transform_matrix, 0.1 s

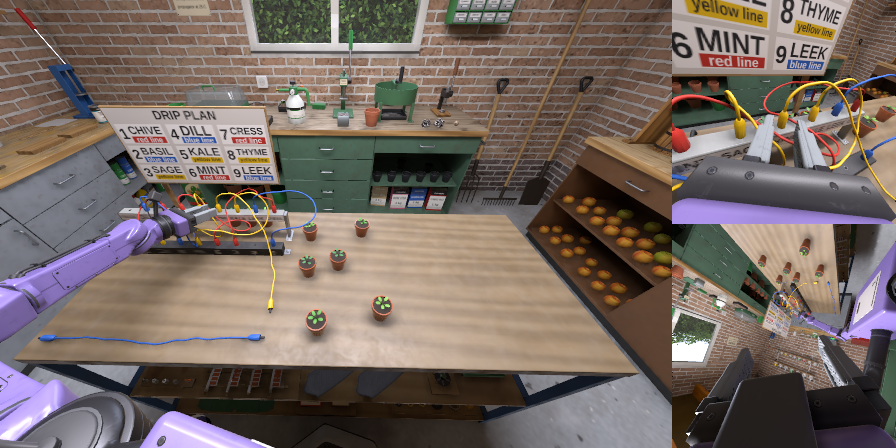R 311 -367 561, 37 78 -51, -89 14 -44, 94. L 581 581 144, 94 -24 -26, -25 -97 0, 30. Base. Head 15 42. Camera 132 22 610, 72 19 -67, 26 -97 0
right matrix: 0.267 -0.889 0.372 0.311 -0.612 0.141 0.778 -0.367 -0.744 -0.435 -0.506 0.561; gripper: 0.094
left matrix: 0.249 -0.247 0.936 0.581 -0.067 -0.969 -0.238 0.581 0.966 -0.003 -0.258 0.144; gripper: 0.030
base: 0.000 0.000 0.000
head: 0.263 0.734

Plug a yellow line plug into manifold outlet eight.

right matrix: 0.268 -0.889 0.372 0.310 -0.612 0.142 0.778 -0.367 -0.744 -0.436 -0.506 0.561
left matrix: 0.248 -0.250 0.936 0.536 -0.066 -0.968 -0.241 0.564 0.967 -0.002 -0.257 0.167
